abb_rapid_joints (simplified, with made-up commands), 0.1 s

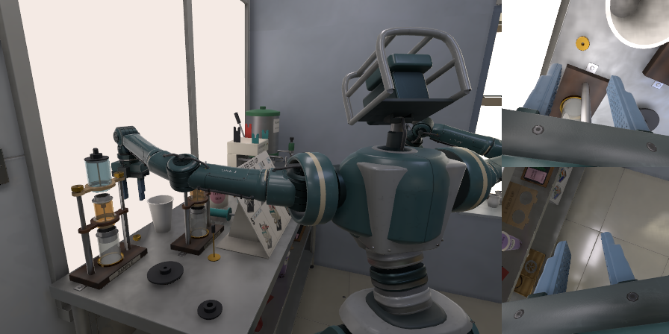R joints 122 83 -98 130 -97 82 47, 420 -327 227, 57 0 -82, 1 -100 0, 35. L joints 98 70 -75 36 -106 105 -58, 397 699 167, 0 -1 -100, -37 -93 1, 52. Torso joints 357. Base. Camera -559 481 508, 95 -19 -26, -20 -98 0
T_ROB_R: MoveAbsJ [121.9,82.9,-97.5,130.3,-97.2,81.9,47.1], v10, fine, tool0;
T_ROB_R: g_MoveTo 35.4;
T_ROB_L: MoveAbsJ [97.9,70.0,-75.5,35.7,-106.1,105.0,-58.0], v10, fine, tool0;
T_ROB_L: g_MoveTo 51.7;
Set_torso [356.8];
Set_base [0.0,0.0,0.0];

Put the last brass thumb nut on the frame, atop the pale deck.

T_ROB_L: MoveAbsJ [88.0,73.4,-75.0,40.9,-100.0,97.7,-55.0], v400, fine, tool0;
Set_base [0.0,-0.1,0.0];
